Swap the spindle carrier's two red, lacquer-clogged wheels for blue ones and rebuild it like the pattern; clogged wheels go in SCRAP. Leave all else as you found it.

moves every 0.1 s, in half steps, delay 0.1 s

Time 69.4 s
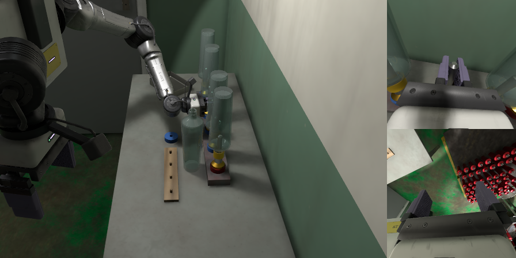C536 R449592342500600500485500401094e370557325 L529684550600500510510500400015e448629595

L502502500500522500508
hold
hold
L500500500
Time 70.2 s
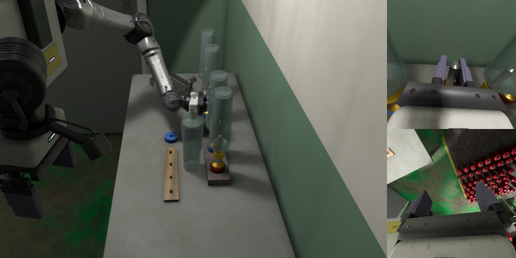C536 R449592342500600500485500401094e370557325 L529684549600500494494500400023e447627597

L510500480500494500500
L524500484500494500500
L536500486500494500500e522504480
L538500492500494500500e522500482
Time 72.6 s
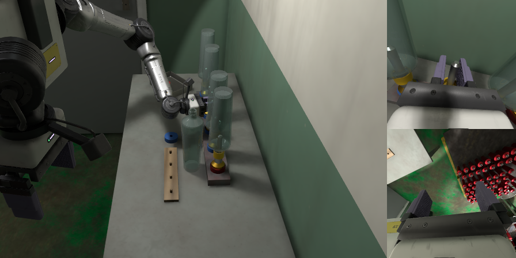C536 R449592341500600500485500401094e370557325 L525684551597500524524500403024e448631593

L526500474500494500500
L550500494500494500500
L560498504500496500500
L558498510500496500500
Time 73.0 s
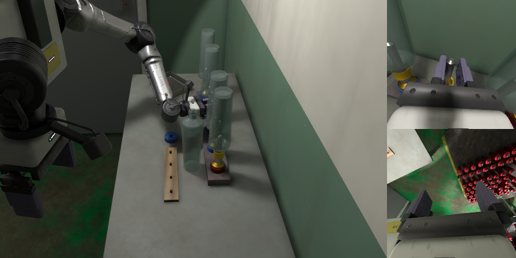C536 R449593342500600500485500401094e370557325 L528684549596500529529500404024e450633590

L532496526498494500500
L502496542500494500500
L480500534500494502500
L468502514500494502500
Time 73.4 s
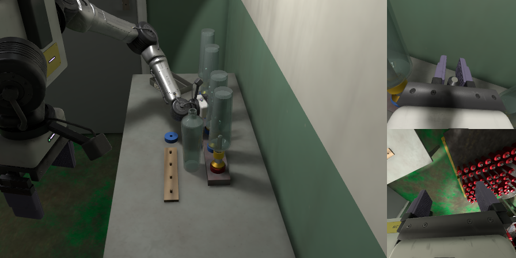C536 R449592341500600500485500401094e370557325 L535684554595500532532500405024e451632590

L458502508502492500500
L460502506502492500500
L474502498500494500500e502502498
L488504492500496500475
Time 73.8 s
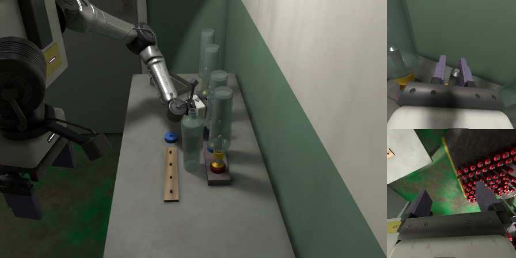C536 R450592341500600500485500401094e370557325 L530683553593500537537500407025e450633590

L492504492
L496502494500500500500
hold
hold
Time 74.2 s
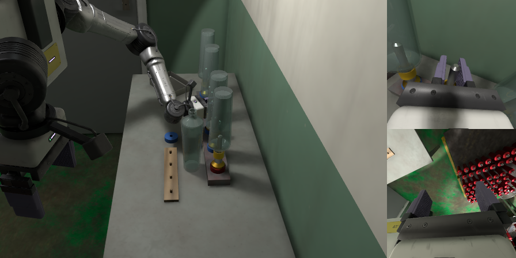C536 R449592342500600500485500401094e370557325 L528684552592500539539500408021e451634588

hold
hold
L500500502
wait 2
L500500500500514500500
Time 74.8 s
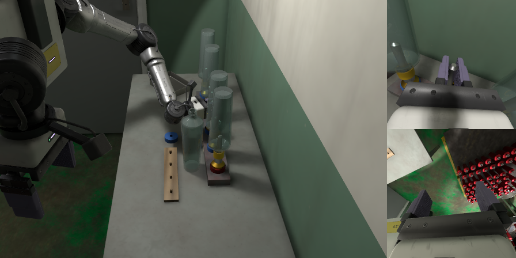C536 R449592342500600500485500401094e370557325 L528684551592500539539500408015e451634588

L502500496500530500500
L502500496500538500500
L502500494500540500500
L502500494500540500500
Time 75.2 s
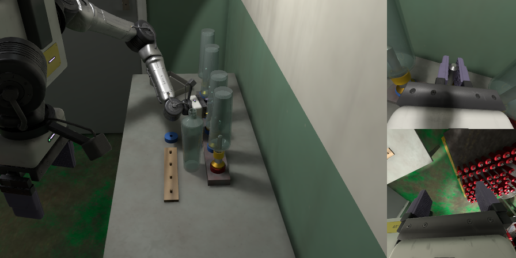C536 R449592342500600500485500401094e370557325 L529684550598500520520500402015e449630594

L500500494500540500500
L500500496500538500500
L498500494500540500500
L498500494500540500500
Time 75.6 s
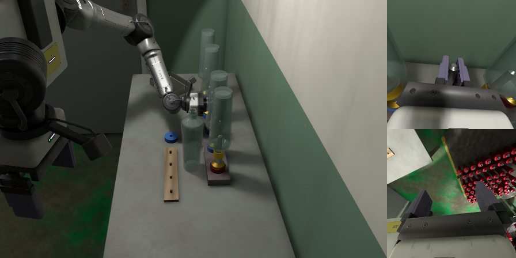C536 R449592342500600500485500401094e370557325 L529684549600499496496500400015e447627597

L496500496502536500500e498476514
L496500500502524502500
L498500502
hold
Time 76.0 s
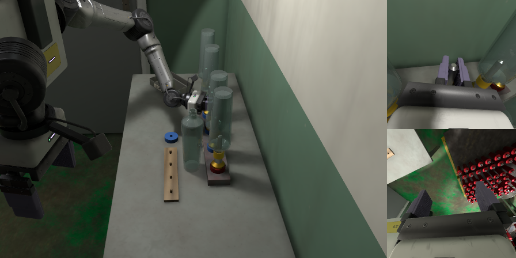C536 R449592342500600500485500401094e370557325 L529684547596500473473500404015e447623600

hold
L500500502500500500500
hold
hold
hold
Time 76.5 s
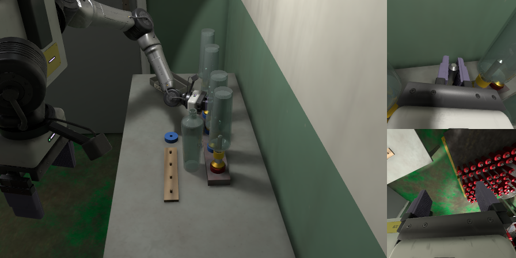C536 R449592342500600500485500401094e370557325 L529684547596500472472500404015e447623600

L500500500
hold
hold
hold
L500500502500500500513
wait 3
L500500498
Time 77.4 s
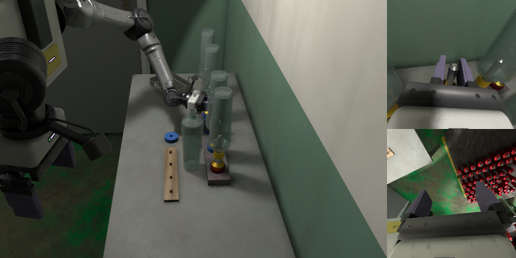C536 R449592342500600500485500401094e370557325 L529684548596500472472500404028e447623600

hold
hold
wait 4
L500500498
hold
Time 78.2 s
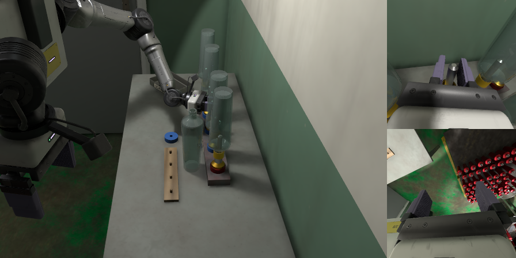C536 R449592342500600500485500401094e370557325 L529684547596500472472500404028e447623600

hold
hold
L480500508500502500540
L460500514500502500540
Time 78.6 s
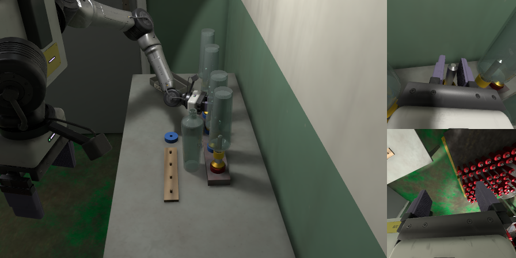C536 R449592342500600500485500401094e370557325 L527684547596500471471500404028e446623600

L438502514500502500540
L424502504500506500540
L418504476500516500540
L420506450500526500540
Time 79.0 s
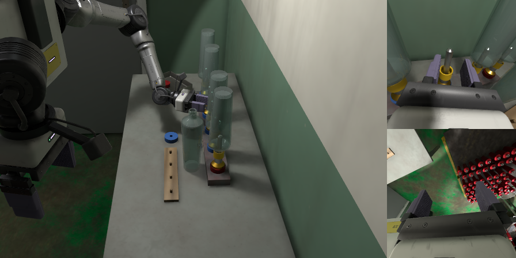C536 R449592342500600500485500401094e370557325 L514684549595500468468500405048e441621605

L428506430500532500540e500500500
L434508418500534500533
L440510412500534498500
L444512412500532500500
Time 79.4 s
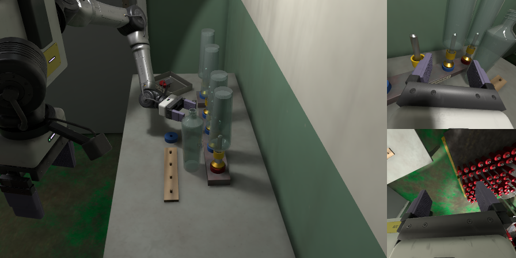C536 R449592342500600500485500401094e370557325 L499686533585500448448500415080e439621605

L450512420500528500500
L460510432500520500500
L474508452500510500500
L486504470500504500500
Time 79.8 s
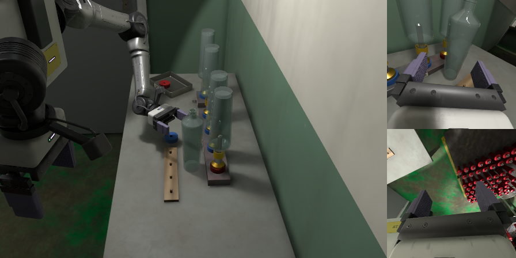C536 R449592342500600500485500401094e370557325 L489688517575500433433500425094e442627601

L496502486
L500500496e508498496
hold
hold
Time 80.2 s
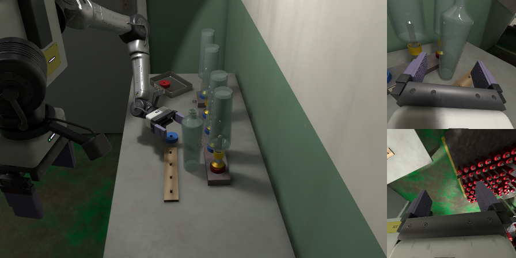C536 R449592342500600500485500401094e370557325 L488688515574500433433500426094e443628600

L514502488
L532500472
L554500450
L566500440
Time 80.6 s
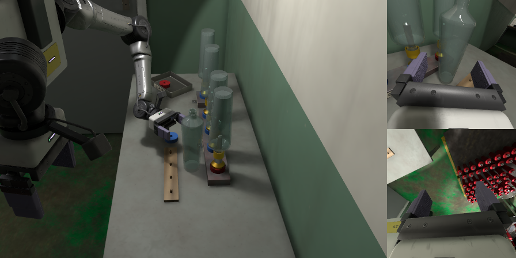C536 R449592342500600500485500401094e370557325 L495689509574500433433500426094e446630595

L562498444
L548500456500500500500
L530502474
L516500486500500500460e516498486
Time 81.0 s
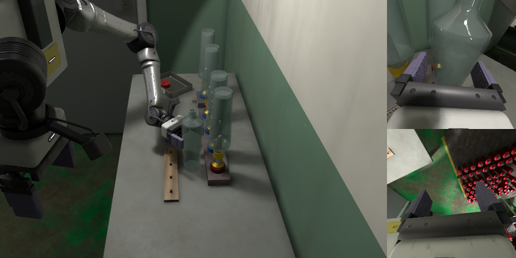C536 R449592342500600500485500401094e370557325 L505689500574500433433500426094e452633589

L508498494500500500460
L504500498500500500460
hold
hold
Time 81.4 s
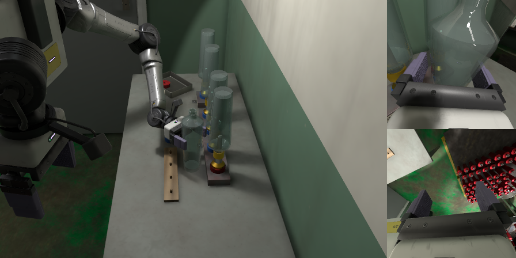C536 R449592342500600500485500401094e370557325 L506689499574500433433500426089e454633587

L500500500500500500460
L500500500500500500460
L500500500500500500490
L500500500500500500490
L500500500500500500490
hold
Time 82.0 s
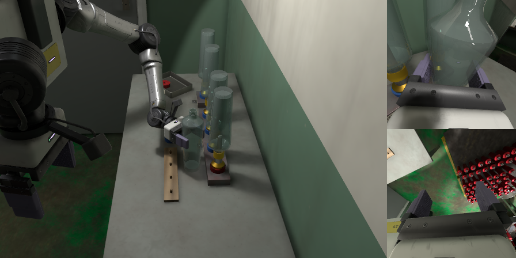C536 R449592342500600500485500401094e370557325 L506689498574500433433500426073e454633587

hold
L496478504498500502500
L490456512494498506500
L484432526480492516500
L478422538464486526500
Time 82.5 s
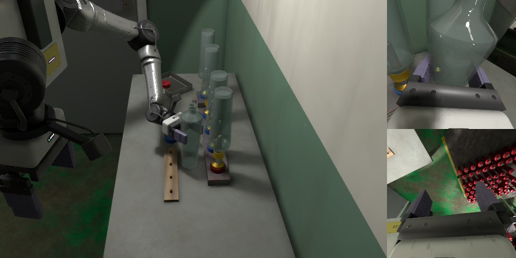C536 R449592342500600500485500401094e370557325 L504683500575501434434495425073e453631590

L476422544448480538500
L478428544436476544500e466468544
L484432544430474544500e470472536
L490434544428474540500e470476532
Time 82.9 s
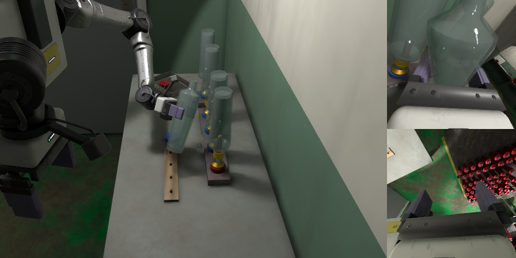C536 R449592342500600500485500401094e370557325 L499667510584500446454447428073e445623600

L492438548424474538500e468476530
L496438550422474534500e470476528
L502438550420474530500e474474526
L508438550420474528500
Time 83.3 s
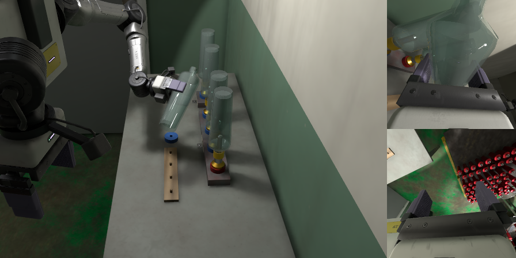C536 R449592342500600500485500401094e370557325 L498654520593500464486407466073e439618607

L514440552418474524500
L520444552418474520500
L528446552416474514500
L536450552416474510500
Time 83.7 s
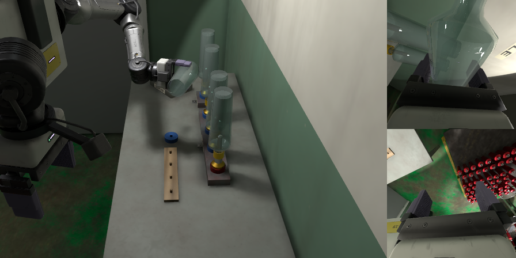C536 R449592342500600500485500401094e370557325 L502640533599500486505406533073e433612612

L546460552414474506500e502484504
L552470550416476502500e510488498
L560482546416476498500
L564496542416474494500
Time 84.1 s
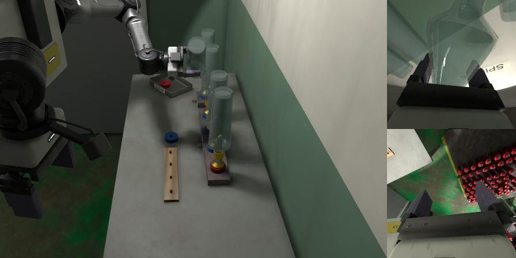C536 R449592342500600500485500401094e370557325 L511634542600500503498438579073e434609613

L566520534420476492500
L564542528430478490500
L548560518450484490500
L528566510472490494500
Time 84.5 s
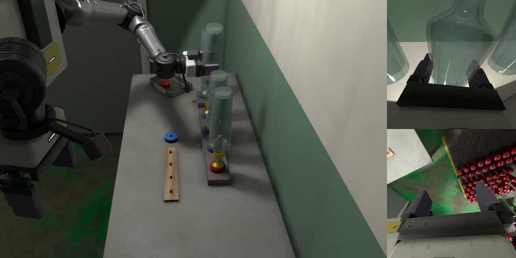C536 R449592342500600500485500401094e370557325 L525640549598500520480491597073e438616608

L512556504488496498500
L504538500496500498500e504516490
L500522500e504506494
L502512500
